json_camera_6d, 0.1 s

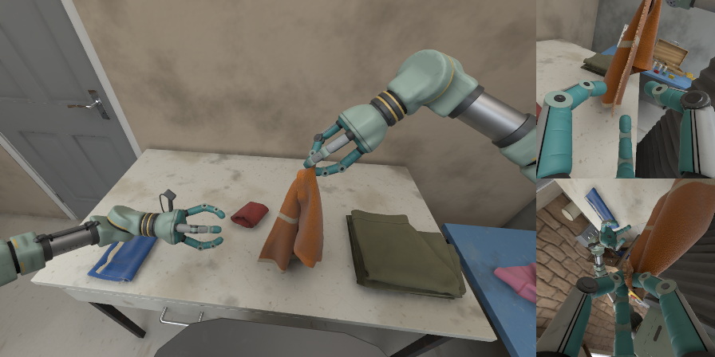R 91 -28 464, -73 58 36, 33 76 -56, 1, tips 0 -5 146, 4 11 147, -8 -1 146. L -130 129 588, 100 7 6, 7 -14 -99, 56, tips 0 36 147, 31 -18 146, -31 -18 146. Base. Head 6 42. Camera 1490, 0 -74 -67
{"right": {"position": [0.091, -0.028, 0.464], "rotation": [0.596, 0.293, 0.747, 0.325, 0.763, -0.559], "gripper": 0.001, "thumb": [0.000, -0.005, 0.146], "index": [0.004, 0.011, 0.147], "middle": [-0.008, -0.001, 0.146]}, "left": {"position": [-0.130, 0.129, 0.588], "rotation": [0.059, -0.988, 0.140, 0.070, -0.136, -0.988], "gripper": 0.056, "thumb": [0.000, 0.036, 0.147], "index": [0.031, -0.018, 0.146], "middle": [-0.031, -0.018, 0.146]}, "base": [0.000, 0.000, 0.000], "head": [0.104, 0.733]}

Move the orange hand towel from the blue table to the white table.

{"right": {"position": [0.090, -0.028, 0.464], "rotation": [0.597, 0.292, 0.747, 0.326, 0.763, -0.559], "gripper": 0.037, "thumb": [0.000, 0.021, 0.128], "index": [-0.025, -0.014, 0.117], "middle": [0.026, -0.014, 0.117]}, "left": {"position": [-0.115, 0.131, 0.585], "rotation": [-0.002, -0.990, 0.139, -0.016, -0.139, -0.990], "gripper": 0.056, "thumb": [0.000, 0.036, 0.147], "index": [0.032, -0.018, 0.146], "middle": [-0.031, -0.018, 0.146]}, "base": [0.000, 0.000, 0.000], "head": [0.104, 0.733]}
